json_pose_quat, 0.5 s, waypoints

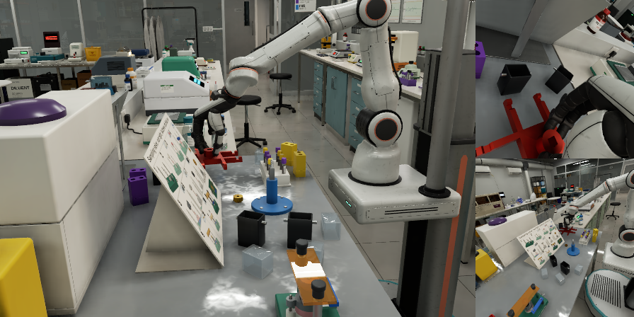R 599 -94 959, 1 1 -100, 68 -73 0, 31, tips 22 41 176, 33 93 178, 8 93 178, -14 58 82, -30 58 74. Base. Camera 652 1279 1374, -10 -94 -31, -99 11 -2
{"arm": {"position": [0.599, -0.094, 0.959], "rotation": [0.002, -0.930, -0.368, -0.005], "gripper": 0.031, "thumb": [0.022, 0.041, 0.176], "index": [0.033, 0.093, 0.178], "middle": [0.008, 0.093, 0.178], "ring": [-0.014, 0.058, 0.082], "little": [-0.030, 0.058, 0.074]}, "base": [0.000, 0.000, 0.000]}

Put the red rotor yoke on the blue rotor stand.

{"arm": {"position": [0.529, -0.066, 1.059], "rotation": [0.001, -0.925, -0.380, -0.001], "gripper": 0.017, "thumb": [0.024, 0.067, 0.168], "index": [0.032, 0.081, 0.174], "middle": [0.008, 0.078, 0.172], "ring": [-0.014, 0.062, 0.079], "little": [-0.030, 0.059, 0.072]}}
